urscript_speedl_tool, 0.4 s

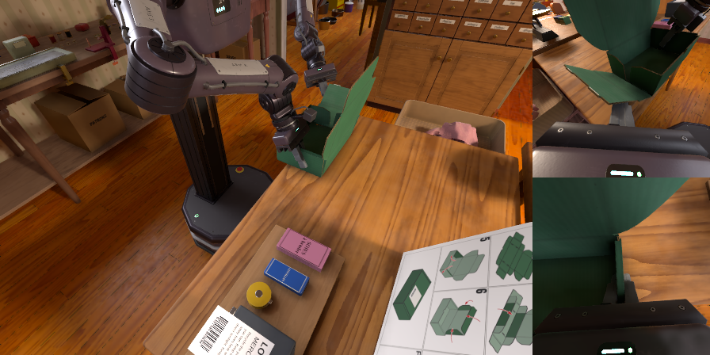R 91 529 574, 40 88 -25, -54 1 -84, 9. L 202 498 876, 21 49 -85, -97 19 -13, 0. Base. Camera 1324, -3 72 70, 100 4 0

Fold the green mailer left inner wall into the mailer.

speedl(in_tool([0.000, 0.000, 0.000, 0.00, 0.00, 0.00]), a=5) # right
rq_move(246) # right
speedl(in_tool([0.061, -0.002, 0.014, -0.07, -0.33, -0.62]), a=5) # left
rq_move(213) # left
set_base([0.000, 0.000, 0.000])
